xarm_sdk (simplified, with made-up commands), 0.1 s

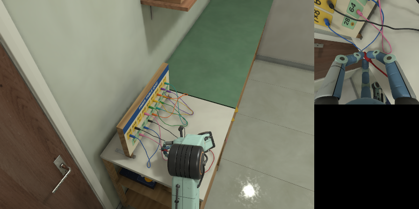R 252 -446 128, 75 11 -65, -65 -9 -76, 10, tips 0 -15 147, 12 1 145, -11 2 143. Base. Camera -64 139 1198, 34 -59 -73, -89 -45 -6
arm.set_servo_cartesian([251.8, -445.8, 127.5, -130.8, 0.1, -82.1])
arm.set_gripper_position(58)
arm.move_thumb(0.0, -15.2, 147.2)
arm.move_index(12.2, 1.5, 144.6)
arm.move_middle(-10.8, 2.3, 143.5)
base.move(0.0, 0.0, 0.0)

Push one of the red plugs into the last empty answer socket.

arm.set_servo_cartesian([301.9, -448.5, 144.2, -130.8, 0.2, -87.3])
arm.set_gripper_position(0)
arm.move_thumb(0.0, -14.5, 146.8)
arm.move_index(-3.1, -0.3, 137.3)
arm.move_middle(3.8, -0.4, 136.3)
base.move(0.1, 0.0, 0.0)
